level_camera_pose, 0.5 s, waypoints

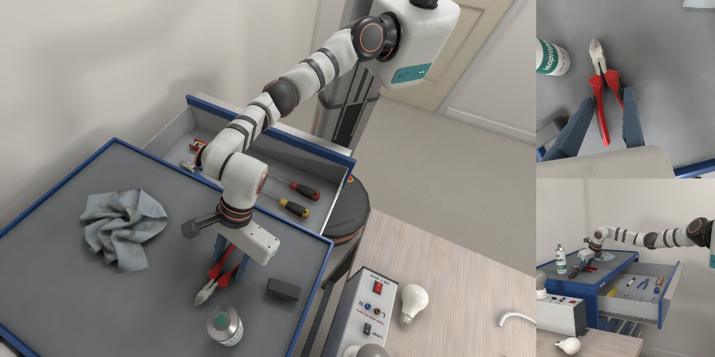R -85 553 185, -28 88 -37, -80 0 60, 53. Camera 739, 3 82 57, 100 -3 0
R479638296472588463420500560053

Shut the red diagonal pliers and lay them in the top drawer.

R479605296472588462420500560044
